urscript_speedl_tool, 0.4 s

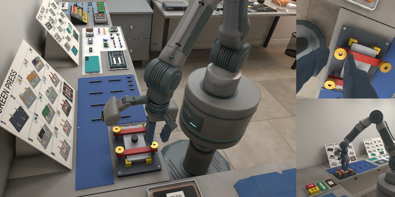R 47 568 473, -4 100 -1, -97 -5 -26, 33. Base. Camera 657, 4 64 77, 100 -6 0

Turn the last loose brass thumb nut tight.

speedl(in_tool([-0.041, -0.072, -0.171, 0.00, 0.00, 0.00]), a=5)
rq_move(58)
set_base([0.000, 0.000, 0.000])
